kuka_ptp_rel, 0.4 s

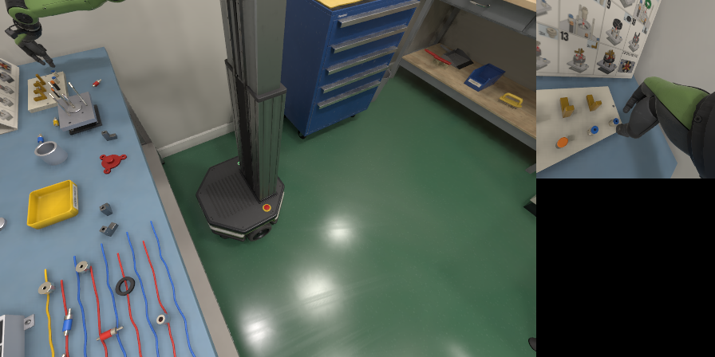R joints 19 30 61 -57 42, 533 -498 922, -6 -6 -100, 67 -74 0, 15, tips 15 25 125, 15 68 125, 6 44 75, -10 40 66. Torso joints 899. Base. Camera 223 664 1417, -29 -47 -83, -87 50 2

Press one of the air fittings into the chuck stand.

PTP_REL {A1 0.26, A2 -0.16, A3 -0.24, A4 0.01, A5 -0.14}
GRIP(15.4)
